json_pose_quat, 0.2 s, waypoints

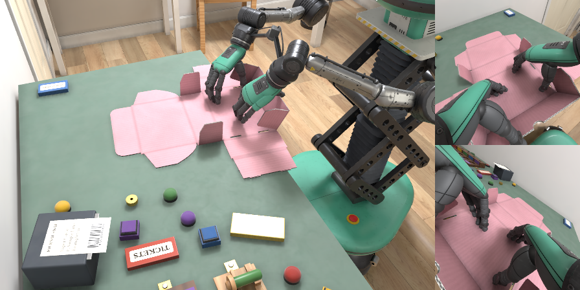R 514 -66 818, -1 20 -98, 96 27 5, 87, tips 15 -4 124, 21 98 125, 4 98 125, -12 99 122, -28 99 105. L 472 32 841, -35 -35 -87, -93 20 29, 96, tips 18 20 120, 21 -102 125, 4 -105 125, -11 -104 121, -28 -102 103. Base. Camera 886 799 1482, -26 -69 -68, -93 36 0
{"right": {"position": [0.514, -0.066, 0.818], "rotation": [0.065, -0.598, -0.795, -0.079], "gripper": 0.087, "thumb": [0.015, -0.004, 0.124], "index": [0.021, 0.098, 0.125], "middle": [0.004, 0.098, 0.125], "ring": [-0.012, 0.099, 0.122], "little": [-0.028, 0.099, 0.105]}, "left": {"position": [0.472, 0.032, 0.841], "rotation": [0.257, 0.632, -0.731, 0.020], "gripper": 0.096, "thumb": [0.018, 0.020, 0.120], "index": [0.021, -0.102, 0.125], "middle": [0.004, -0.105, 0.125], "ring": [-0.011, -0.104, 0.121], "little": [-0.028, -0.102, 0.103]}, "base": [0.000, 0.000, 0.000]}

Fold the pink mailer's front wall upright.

{"right": {"position": [0.512, -0.063, 0.798], "rotation": [0.068, -0.598, -0.794, -0.083], "gripper": 0.072, "thumb": [0.020, 0.003, 0.125], "index": [0.021, 0.098, 0.126], "middle": [0.004, 0.094, 0.125], "ring": [-0.012, 0.098, 0.122]}, "left": {"position": [0.475, 0.034, 0.820], "rotation": [0.274, 0.636, -0.721, 0.002], "gripper": 0.059, "thumb": [0.016, -0.023, 0.127], "index": [0.021, -0.085, 0.129], "middle": [0.004, -0.095, 0.126], "ring": [-0.013, -0.099, 0.122], "little": [-0.028, -0.100, 0.105]}}
